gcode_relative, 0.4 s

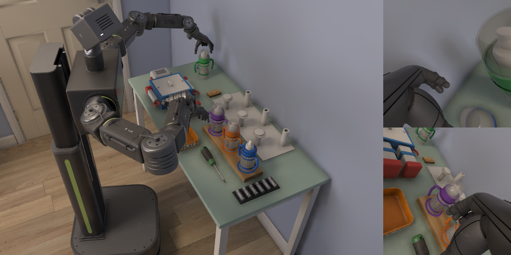R 400 -76 204, 0 0 -100, 64 77 0, 80, tips 13 -7 104, 18 85 106, 3 86 105, -10 86 102, -23 85 87. L 525 631 104, 0 -1 -100, -100 -8 0, 74, tips 13 4 105, 20 -83 106, 5 -83 105, -8 -34 55, -18 -33 50. Base. Camera 286 -1137 1147, 7 74 -67, 100 -9 0

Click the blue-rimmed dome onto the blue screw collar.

T1 G91 G1 X0.0 Y0.0 Z0.0 A0.0 B0.0 C0.0 S79.9
T2 G91 G1 X-0.5 Y0.0 Z-10.3 A0.0 B0.1 C1.9 S74.7
